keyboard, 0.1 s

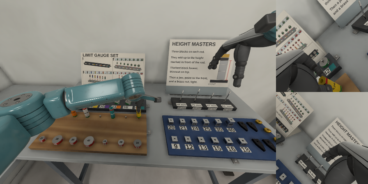R 273 159 319, 0 100 0, -5 0 100, 96, tips 15 -12 123, 21 106 124, 4 106 125. L 4 386 394, 0 100 0, -4 0 -100, 6, tips 15 -31 124, 16 -61 125, 7 -44 68. Base. Camera 462, 0 59 81, 100 0 0

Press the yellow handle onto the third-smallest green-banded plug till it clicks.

L> a16 r4 w7 q2 x6 middle 0 0 -1
